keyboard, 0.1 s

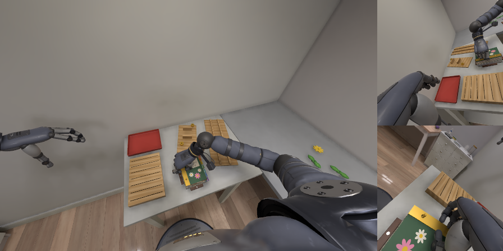R -28 620 258, -2 100 -2, -95 -3 -33, 8, tips 18 30 107, 18 61 108, 6 44 67, -10 41 60, -21 40 54. L -435 390 234, 23 97 8, -64 21 -74, 96, tips 15 12 123, 21 -106 124, 4 -106 125, -13 -107 122, -28 -104 102. Base. Camera 671, 0 74 68, 100 0 0

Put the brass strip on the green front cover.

R> z4 thumb 0 -2 1 index 0 2 0
